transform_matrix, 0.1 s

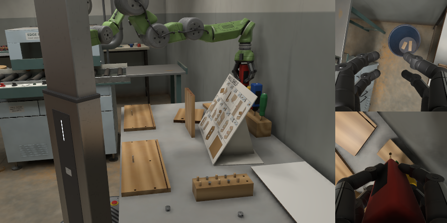R 609 -421 220, -1 -2 -100, 13 -99 2, 20, tips 20 -17 144, 18 19 145, -18 17 145, -18 -16 144. L 598 289 413, 49 9 -87, -45 -83 -34, 40, tips 18 28 147, 18 -28 147, -18 -27 147, -18 28 147. Base. Camera -761 -1150 553, 70 64 -31, 67 -74 -3
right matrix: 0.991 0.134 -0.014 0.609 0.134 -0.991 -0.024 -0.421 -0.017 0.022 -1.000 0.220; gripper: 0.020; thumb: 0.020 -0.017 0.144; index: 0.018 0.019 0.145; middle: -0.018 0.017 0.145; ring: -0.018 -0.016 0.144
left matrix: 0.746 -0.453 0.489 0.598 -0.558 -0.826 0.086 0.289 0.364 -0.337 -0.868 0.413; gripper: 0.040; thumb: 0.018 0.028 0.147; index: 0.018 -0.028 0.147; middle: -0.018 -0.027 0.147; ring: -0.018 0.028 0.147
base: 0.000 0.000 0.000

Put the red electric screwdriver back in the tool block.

right matrix: 0.991 0.134 -0.011 0.615 0.134 -0.991 -0.025 -0.421 -0.014 0.023 -1.000 0.217; gripper: 0.005; thumb: 0.018 0.014 0.125; index: 0.019 -0.029 0.111; middle: -0.017 -0.028 0.113; ring: -0.017 0.030 0.110
left matrix: 0.746 -0.453 0.488 0.598 -0.557 -0.826 0.085 0.289 0.365 -0.335 -0.869 0.413
